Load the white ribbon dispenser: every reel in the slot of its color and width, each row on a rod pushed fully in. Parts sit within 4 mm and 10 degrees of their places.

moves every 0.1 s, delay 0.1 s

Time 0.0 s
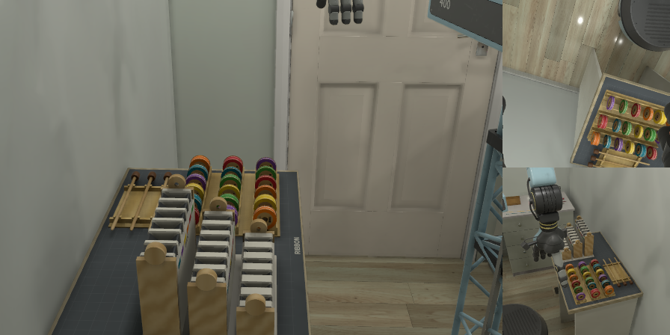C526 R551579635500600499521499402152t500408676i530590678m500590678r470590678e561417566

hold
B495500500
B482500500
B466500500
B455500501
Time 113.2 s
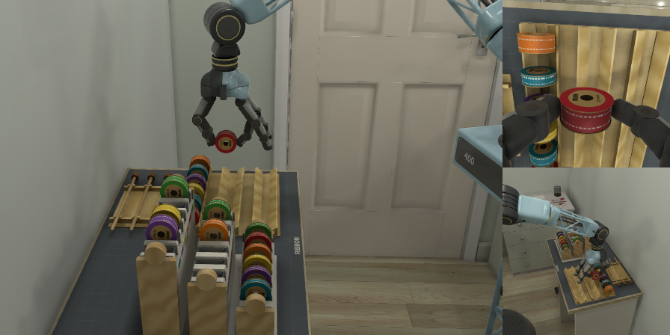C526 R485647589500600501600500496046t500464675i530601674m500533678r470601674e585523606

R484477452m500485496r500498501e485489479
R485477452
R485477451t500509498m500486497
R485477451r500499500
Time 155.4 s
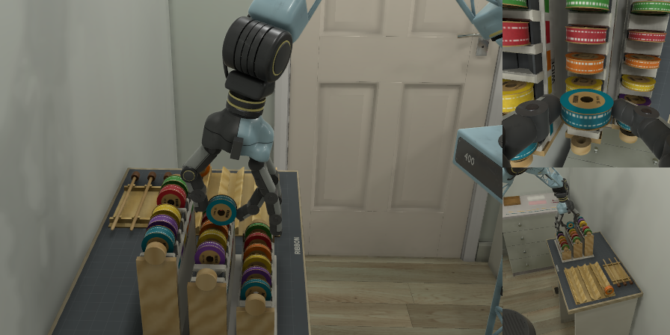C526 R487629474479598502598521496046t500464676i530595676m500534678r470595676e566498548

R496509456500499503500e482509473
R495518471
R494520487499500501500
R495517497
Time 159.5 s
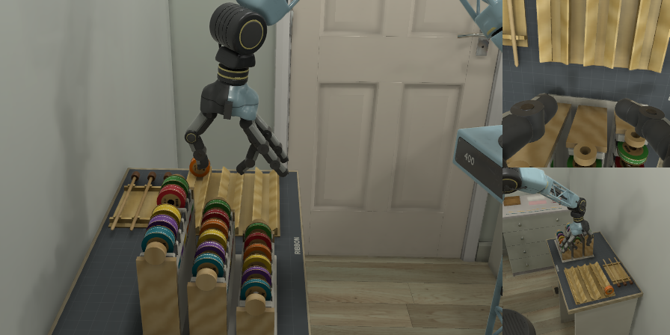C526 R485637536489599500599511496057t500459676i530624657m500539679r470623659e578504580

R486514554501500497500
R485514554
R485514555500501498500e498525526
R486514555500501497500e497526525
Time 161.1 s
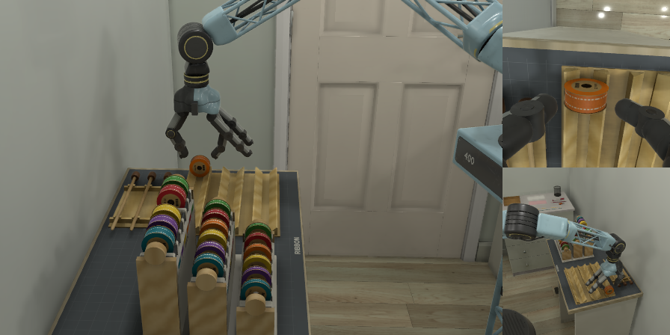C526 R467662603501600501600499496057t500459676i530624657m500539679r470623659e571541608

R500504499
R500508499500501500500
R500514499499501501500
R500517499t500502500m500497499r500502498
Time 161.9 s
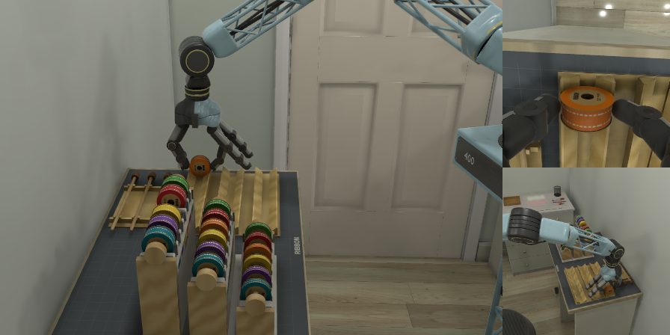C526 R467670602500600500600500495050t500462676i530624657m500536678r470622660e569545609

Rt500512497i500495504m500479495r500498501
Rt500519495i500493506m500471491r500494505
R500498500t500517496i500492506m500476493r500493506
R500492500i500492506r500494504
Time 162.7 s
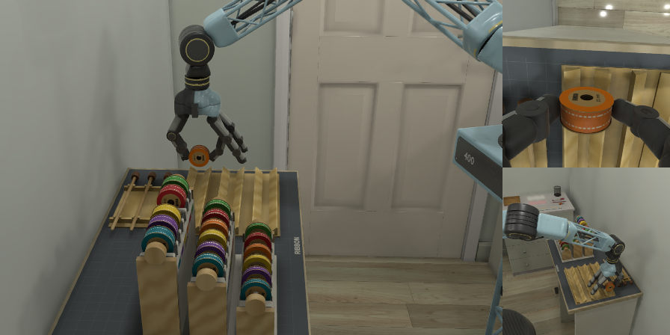C526 R467661602499600500600501495046t500464675i530609668m500533678r470609670e571541608

R499463463t500510498i500492505m500485496r500495503
R498470452t500509498i500492504m500486497r500497501
R498473448i500492504m500487497r500498501
R498475447t500508498i500494503m500488497r500497501e494482480
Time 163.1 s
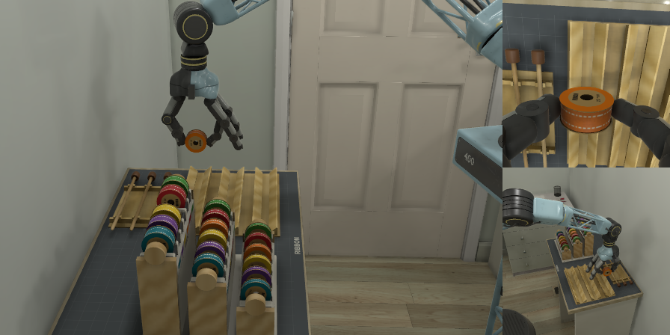C526 R467645586499600500600501495046t500464676i530599674m500534678r470603673e572530602

R498476448r500496502
R498476448m500488497
R498475447r500496502
R498475447
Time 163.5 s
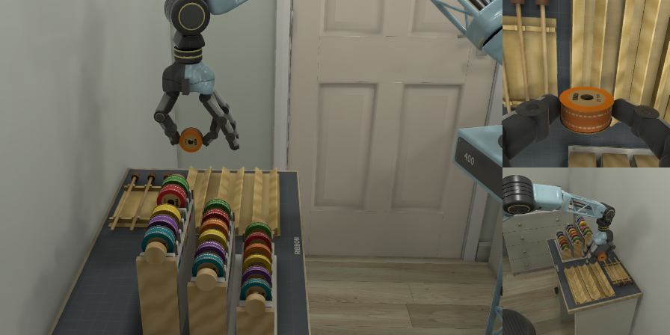C526 R466635564499600500600501495046t500464676i530595676m500534678r470599674e570522592

R498475448e493487478
R498475448e493489479
R498476448
R498477447r500498500
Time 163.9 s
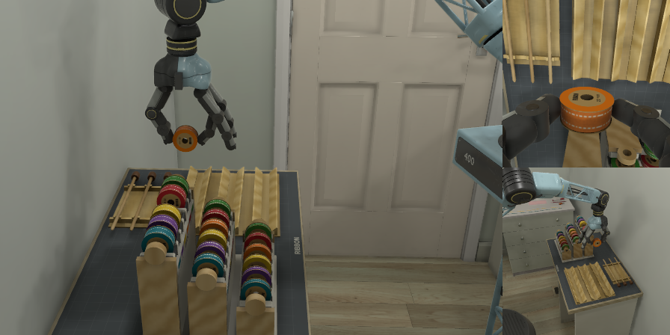C526 R465625542500600501600500495046t500464676i530595676m500534678r470597676e567515582

R498480445
R498485445
R498491444
R497496443e482502475
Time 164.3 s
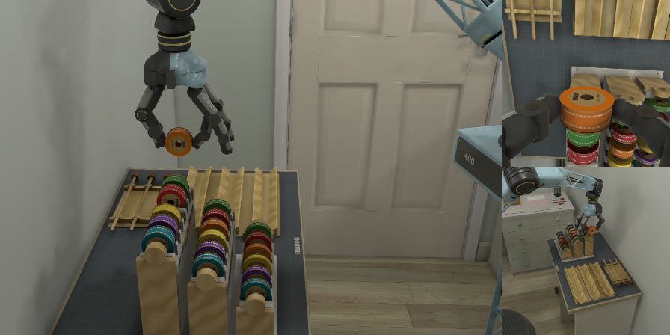C526 R465617519500600501600500495046t500464676i530595676m500534678r470595676e563511571

R497499442e481505475
R498500442
R498501445
R499510459
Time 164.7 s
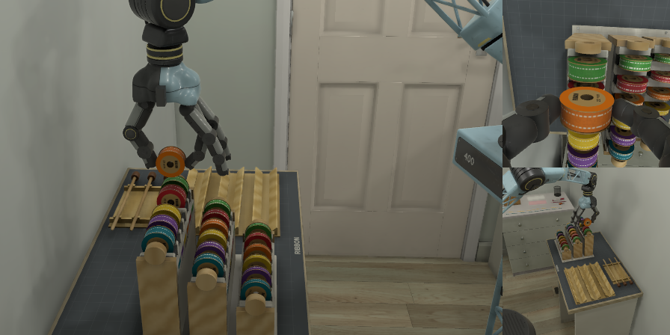C526 R463616494500600501600500495046t500464676i530595676m500534678r470595676e555512559

R499520475
R499522490
R500518498
R500511500
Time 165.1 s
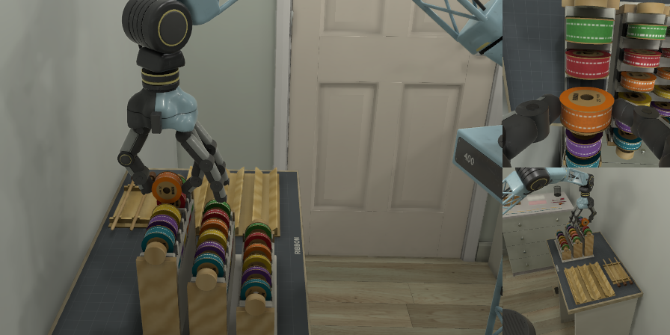C526 R463624485500600501600500495046t500464676i530595676m500534678r470595676e549516552

hold
hold
R501499500
hold
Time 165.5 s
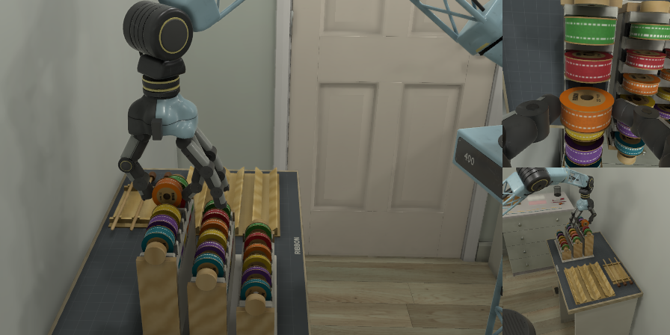C526 R463626485500600500600500495046t500464676i530595676m500534678r470595676e548517552

hold
R500504500
R500509499
R500513499
R500514500
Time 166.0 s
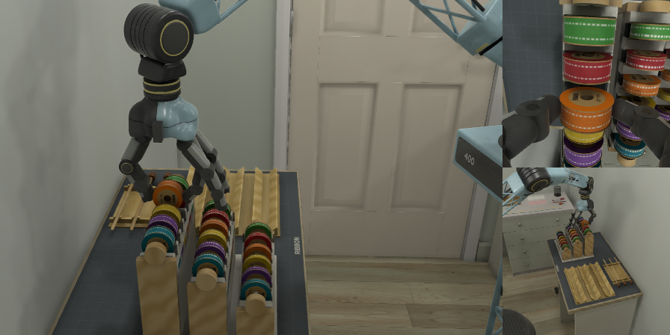C526 R463627485500600500600500496046t500464676i530595676m500534678r470595676e548517552

R500513501
R500511501t500506499m500491498
R500507500t500502500m500497500
Rt500499500m500501500
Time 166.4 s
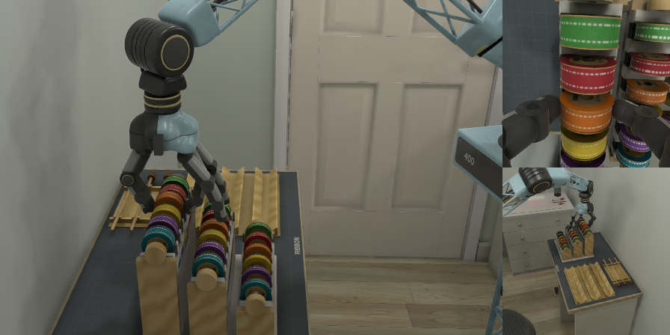C526 R463633485500600500600500495046t500464676i530595676m500534678r470595676e546519552

hold
Rt500499500m500501500
Rt500499500
R500500500t500498500i500502499m500502500r500502499
R500499500t500497500
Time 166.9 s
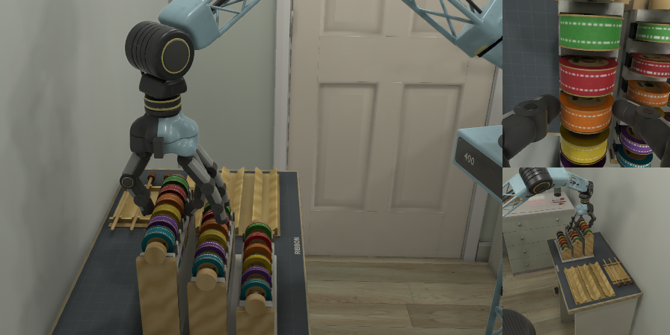C526 R463634485500600500600500495050t500462676i530595676m500536678r470595676e546519552

R500493500t500498500e501500503
R500484501i500509496r500509496
R500469505i500516491r500515492
R501458510t500499500i500516490m500502500r500516490
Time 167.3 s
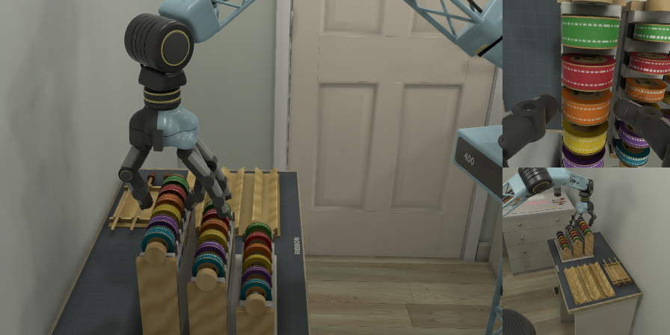C526 R463629485500600500600500495054t500460676i530601674m500537678r470601673e547519553

R502456520i500515489r500516489
R502463529i500514490r500512491
R501474526t500499500r500508494
R500483517i500506495r500506495
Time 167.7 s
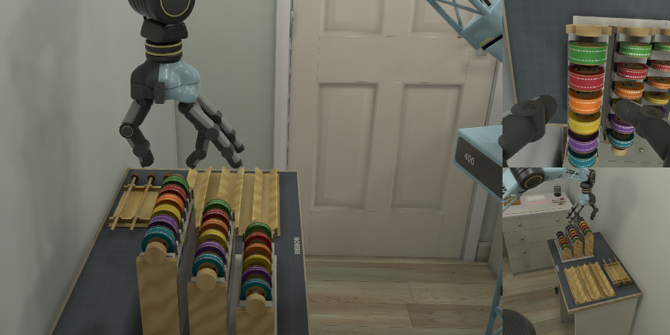C526 R464612494499600500600501495056t500460676i530621660m500539678r470619661e555511556

R500492507
Ri500502498r500503498
Ri500504496r500502499
hold
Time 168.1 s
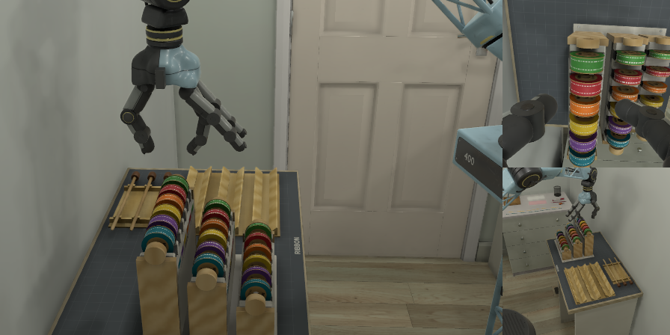C526 R464609497500600500600500496056t500459676i530622660m500539678r470625657e557509558

Rt500499500i500504496
R500500501t500492503i500499501m500507502r500495505
Rt500475505i500493506m500524504r500487510
Rt500459503i500482513m500535503r500476517
Rt500458498i500474515m500542497r500472516
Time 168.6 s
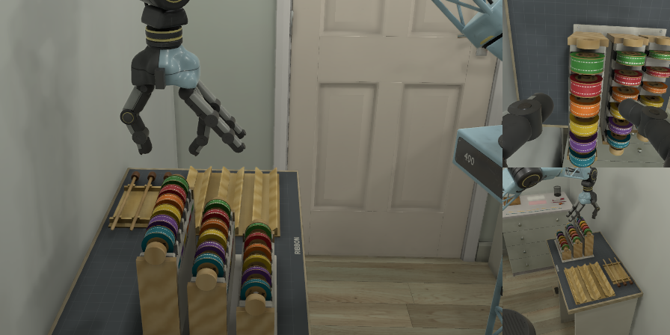C526 R464609497500600500600500496065t500455677i530621661m500543680r470622659e557509558

Rt500469495i500480511m500529496r500479511
Rt500485495i500487505m500516496r500488505
Rt500492497i500493503m500506498
Rt500496498r500498501
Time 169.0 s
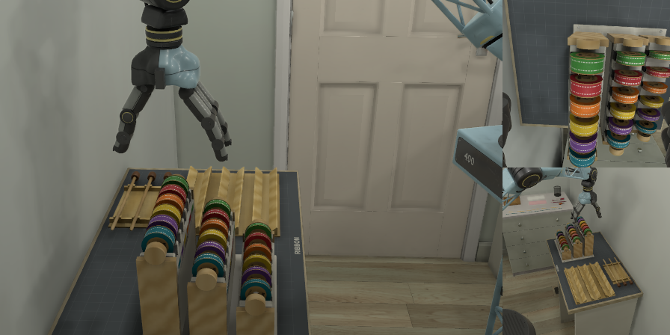C526 R464609497500600500600500496152t500411677i530595676m500588679r470593677e557509558

R500500501t500499499i500496501m500499500r500497501
R501500507t500505500i500494500m500495500r500494500
R501500517t500508500i500491500m500491500r500491500e505501512
R502499533t500510500i500490500m500490500r500490500
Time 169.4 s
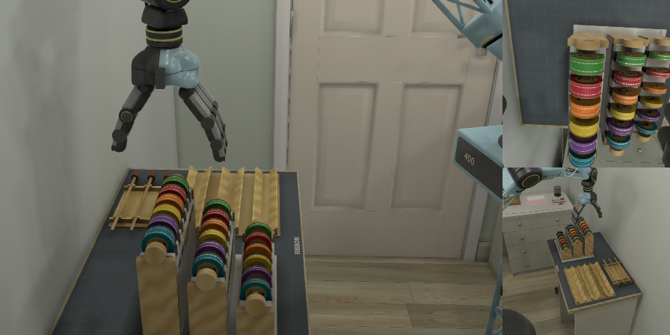C526 R464609498500600500600500496152t500410676i530588678m500588678r470588678e558509559

R502500547t500510500i500490500m500490500r500490500
R502502555t500509500i500490500m500490500r500490500
R500506556t500507500i500490500m500489500r500489500
R496515555t500506500i500489500m500489500r500489500
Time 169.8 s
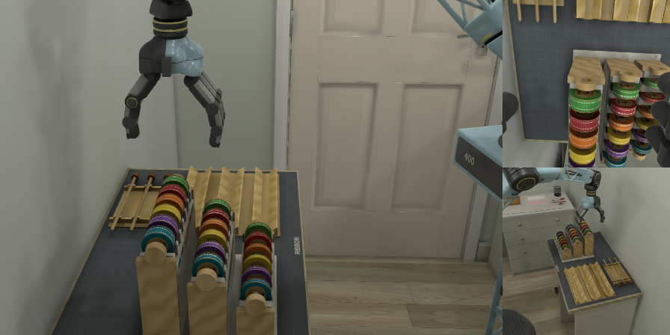C526 R464609513500600500600500496132t500420676i530576678m500576678r470576678e563509568

R493524551t500506499i500489500m500489500r500489500e501516525
R489533545t500507499i500489500m500489500r500489500
R486539540t500508499i500489500m500489500r500489500
R484541537t500509500i500489500m500489500r500489500
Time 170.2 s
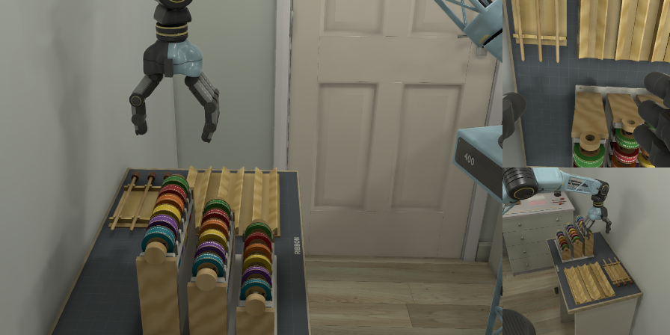C526 R462619537500600500600500496109t500429676i530561678m500561678r470561678e564515578

R484542536t500509500i500489500m500488500r500489500
R484543536t500510500i500488500m500488500r500488500
R484543535t500510500i500488500m500488500r500488500
R484542535t500511500i500488500m500489500r500488500e487532515
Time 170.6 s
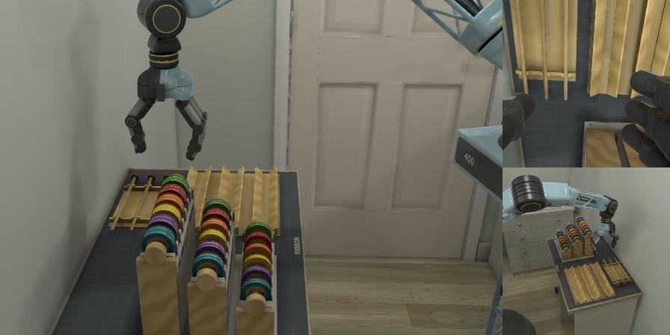C526 R455637553500600500600500496085t500439676i530548678m500547678r470548678e558527585

R485543535t500510500i500488500m500489500r500488500e487534515
R486543531t500510500i500488500m500488500r500488500e488533512
R489542525t500511500i500488500m500488500r500488500e489530509
R493533515t500512500i500489500m500488500r500489500
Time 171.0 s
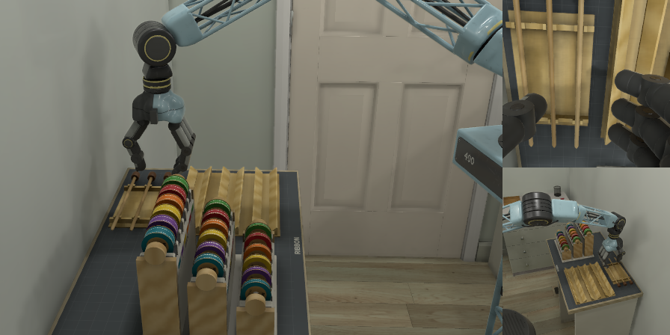C526 R448655567500600499600499495060t500450676i530534678m500534678r470533678e553541591

R497522507t500512500i500489500m500488500r500489500
R499511501t500512500i500494500m500494500r500494500
Rt500512500i500495500m500495500r500495500
Rt500512500
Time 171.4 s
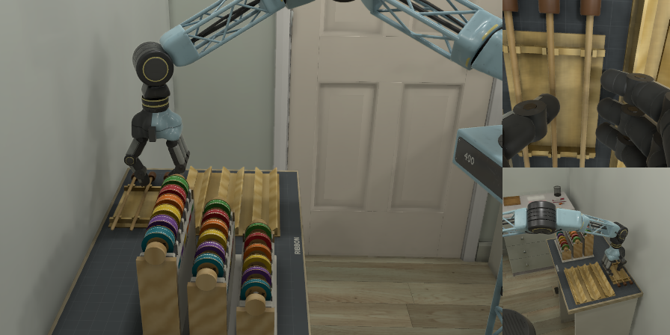C526 R447665572500600500600500495036t500462676i530522679m500521679r470522678e550548592

Rt500512500
Rt500503499i500497499m500498499r500497499
Rt500508497i500495498m500495498r500495498
R500502500t500503500i500499500m500500499r500499500
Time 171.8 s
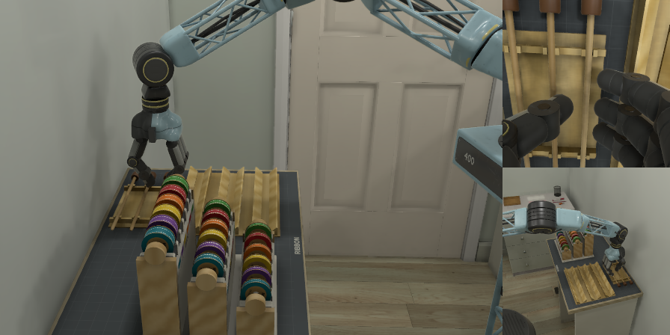C526 R446666571500600500600500495019t500475676i530518678m500518678r470518678e550548592

R501506500t500502500i500499500m500499500r500499500
R501511499t500506498i500498499m500498499r500498499
R500517499t500501501i500502501m500502501r500502501
R500518499t500502500i500501500m500501500r500501500
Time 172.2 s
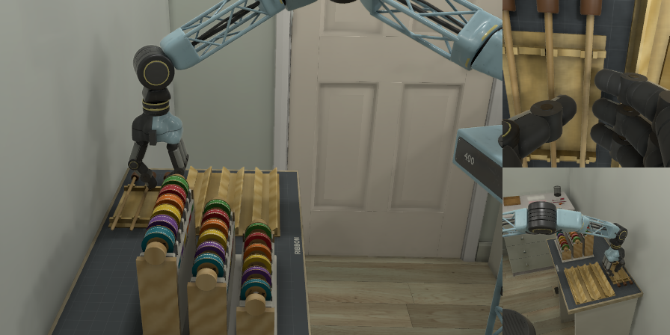C526 R447668571500600500600500495013t500479675i530516678m500516677r470516677e549549592

R500515500t500504499i500498500m500499500r500498500
R500508500t500501500i500497500m500498500r500497500
R500504500t500503501i500496501m500497501r500496501
Ri500496501m500497501r500496501
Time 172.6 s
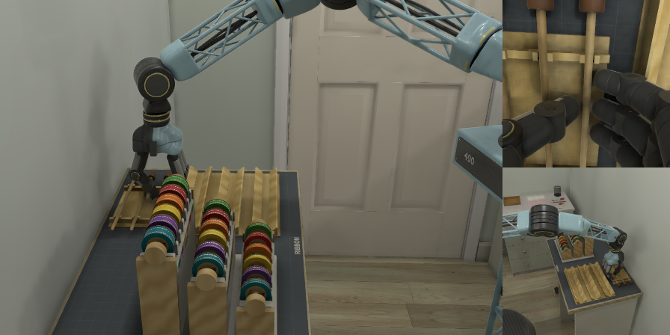C526 R446674571500600500600500495010t500482674i530515678m500515677r470515678e548552592

Rt500503501i500495500m500496500r500495500
Rt500504500i500499499m500495500r500499499
Rt500505500m500498500r500500499
Rt500504498i500496498m500498499r500496498
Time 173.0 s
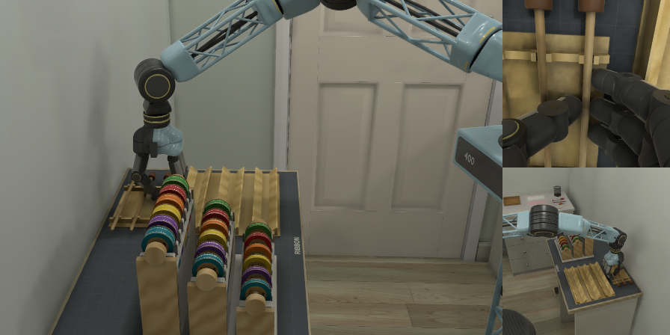C526 R447674571500600500600500495004t500484676i530513679m500512679r470513679e548552592

Rt500511495i500491497m500493497r500491497
Rt500518491i500487495m500489495r500486495
R500496500t500519491i500487495m500488495
R500489500
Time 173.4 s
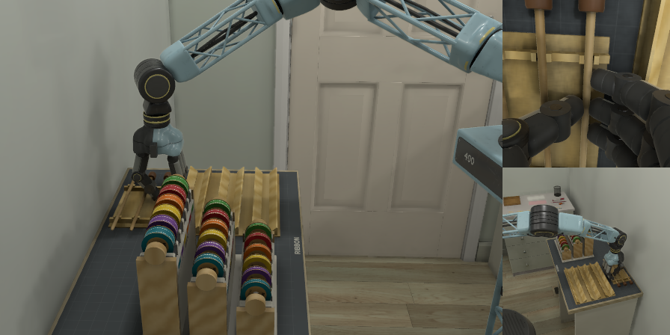C526 R447675571500600500600500495002t500486675i530511678m500512678r470511678e548552592

R503478499
R510466497e514478503
R523466494
R539477490
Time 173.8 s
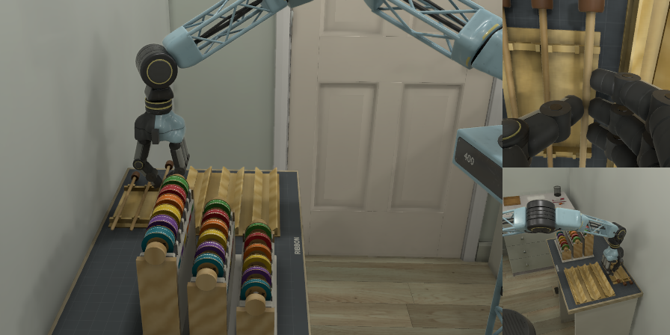C526 R449664570499600500600501495001t500486675i530511678m500511678r470511678e551547593

R550490487
R553496486
R554497486e529471506
R554497486e529473505
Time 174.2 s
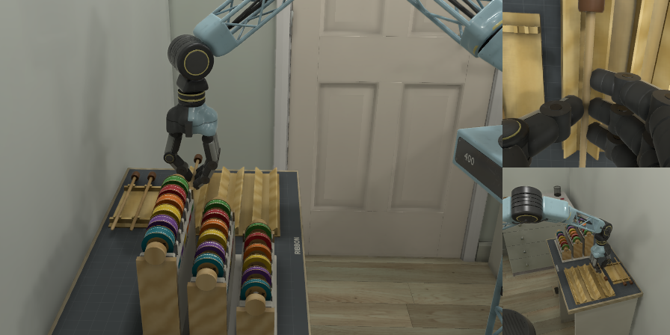C526 R470660565499600501600501495001t500486675i530511678m500511678r470511678e563532595

R554497486
R553498486
R551498485
R549498485
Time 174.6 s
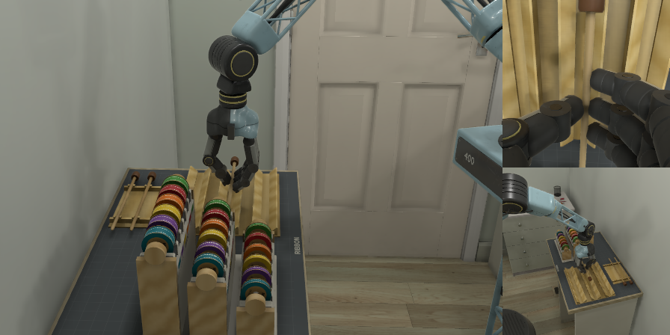C526 R489659560499600501600501495001t500486675i530511678m500511678r470511678e575519595

R538498485
R521499484
R507500488
R501500494
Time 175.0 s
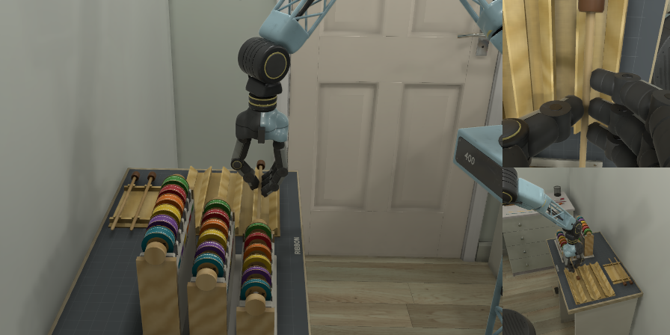C526 R505658553499600501600501495001t500486675i530511678m500511678r470511678e582510591

hold
hold
hold
R499500495
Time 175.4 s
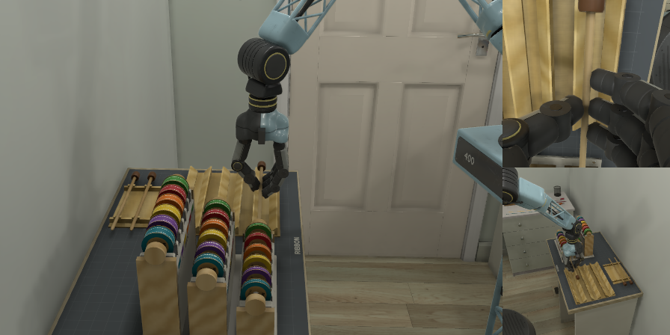C526 R506658552500600500600500495001t500486675i530511678m500511678r470511678e582510591

R499500491e496503499
R498500488
R499500489
R500499488
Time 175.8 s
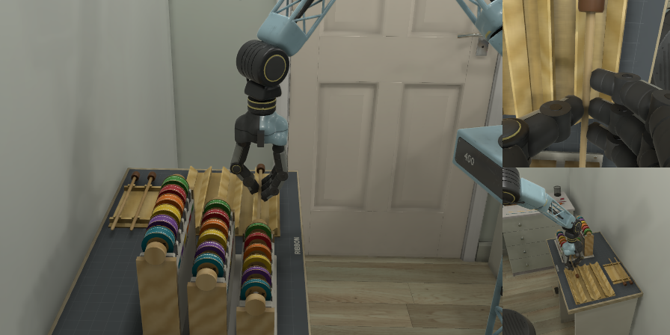C526 R505658548500600500600500495001t500486675i530511678m500511678r470511678e580511590

R500500486
R499500479
R498500468
R498500460
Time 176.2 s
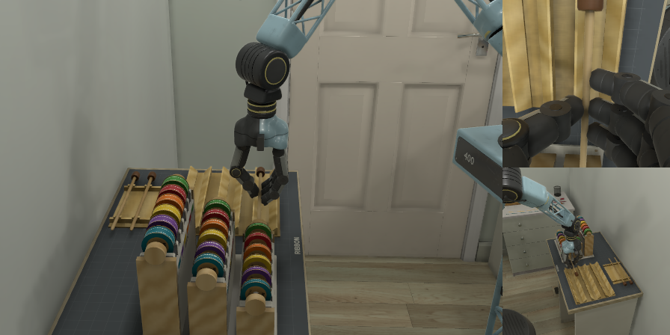C526 R505658543500600501600500495001t500486675i530511678m500511678r470511678e578510588

R498500458t500519491i500489497m500489495
R498500458
R498500459
R499500465
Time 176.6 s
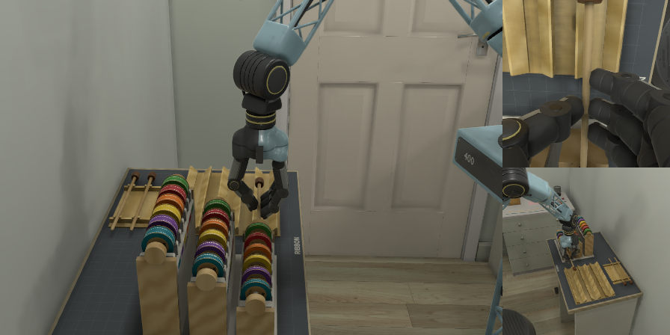C526 R504658529500600501600500495001t500486675i530511679m500511678r470511678e572509580

R499499474
R499499484
hold
hold
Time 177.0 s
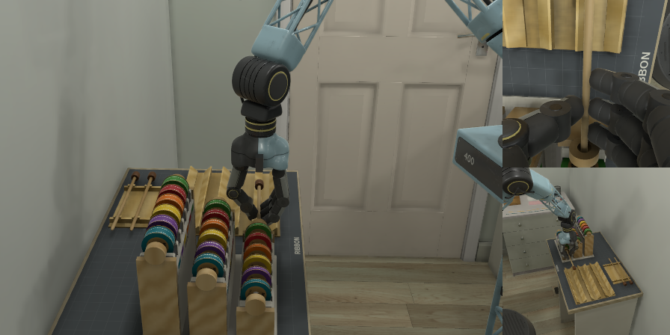C526 R504658521500600501600500495001t500486675i530511679m500511678r470511678e568509575

hold
R500499497t500510496i500494498m500494498r500494498e500503505
R500499499t500501500i500499500m500499500r500499500e501503506
R500500499t500499500i500501500m500501500r500501500e501502504
R500500499e501501501
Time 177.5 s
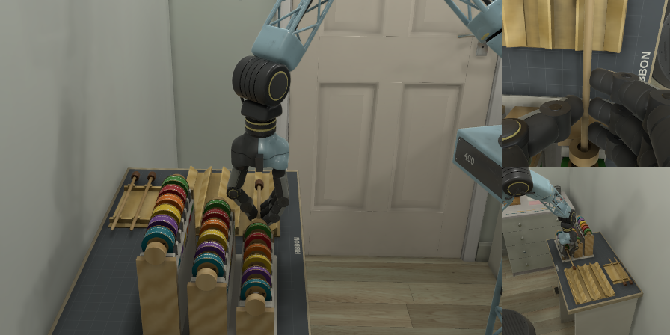C526 R504658521500600501600500495003t500486676i530511679m500512678r470512679e568510576

Rt500500499i500501499m500501499r500501499e500500501
R500499500t500499499
R500493501498500500500t500495500i500505500m500505500r500505500
R500486503497500500500t500494500i500507499r500505500
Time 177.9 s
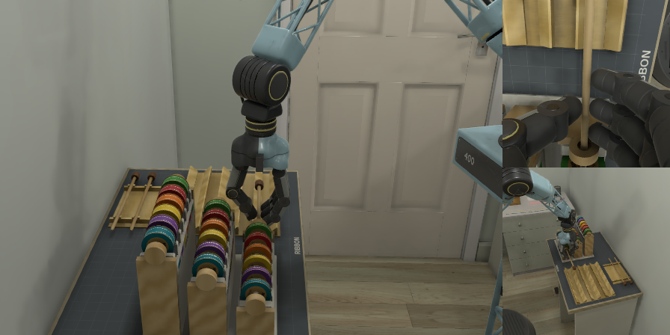C526 R504658521500600500600500496006t500484676i530513679m500513678r470514678e568510577

R502479513495500500500i500505499e524490512
R505477524493500500500t500499500
R507484536492500500500
R508494544491500500500
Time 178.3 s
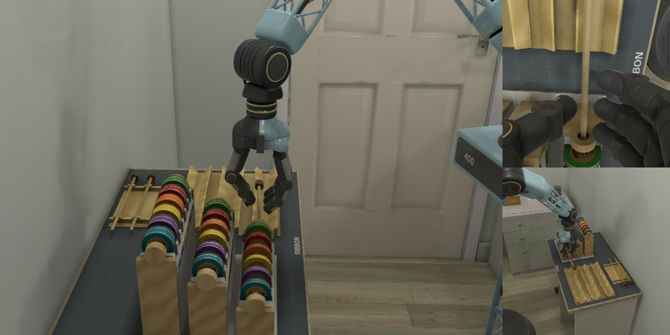C526 R505650526500600494600500495016t500479676i530518678m500518678r470518678e577507582

R508500548491500500500
R509500549491500500500
R510505546492500501500
R507517536493500501500
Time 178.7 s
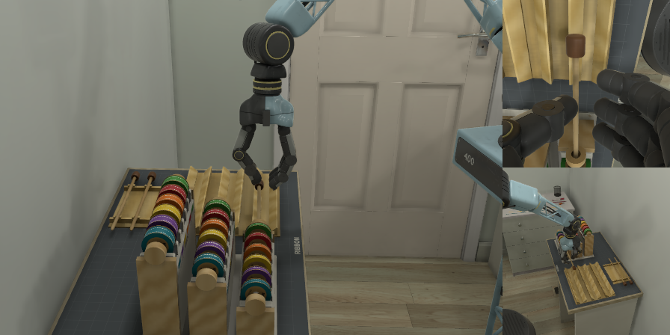C526 R508648545499598481600500495015t500480675i530518678m500518678r470518678e592512600

R504525523496500500500
R502523509
R501516500500500500500
R501508497
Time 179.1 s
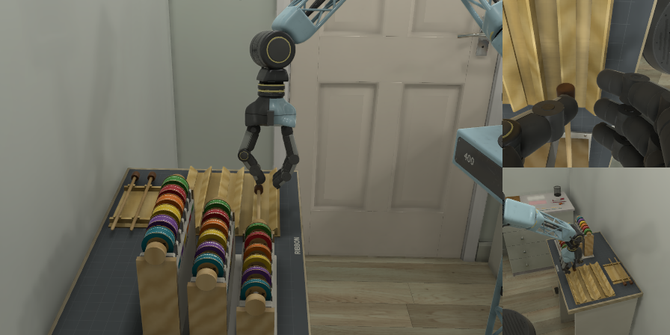C526 R510656556499597474600500495015t500480675i530518678m500518678r470518678e597521611

hold
Rt500500501
hold
hold
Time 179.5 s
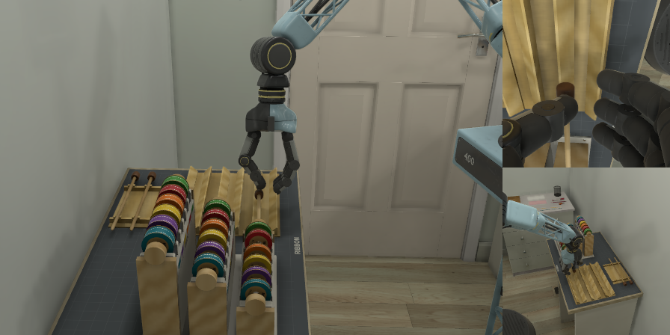C526 R510658555499597474600500495015t500480676i530518678m500518678r470518678e596522611

hold
hold
hold
R500498505
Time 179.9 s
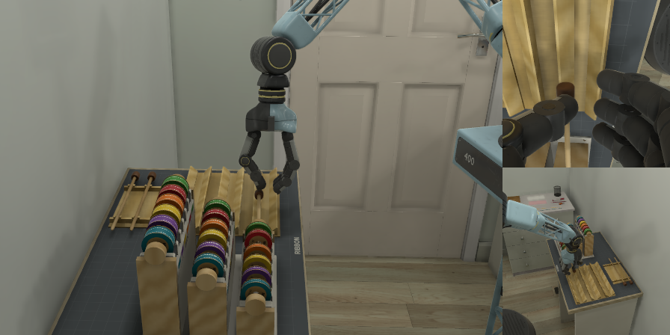C526 R510658555499597474600500495015t500480676i530518678m500518678r470518678e596522611

R500498511
R500503518
R500510520
R499513514
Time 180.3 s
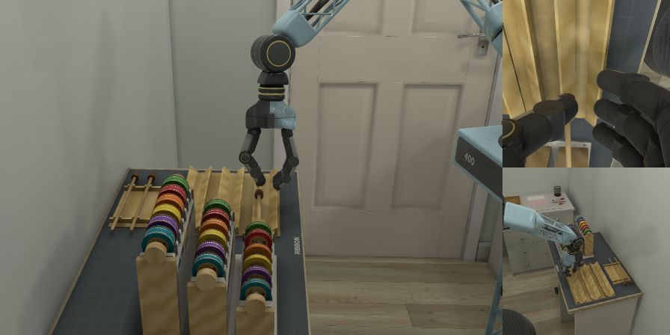C526 R510659560498597474600500495015t500480676i530518678m500518678r470518678e598523612

R499512505
R500508500
hold
hold
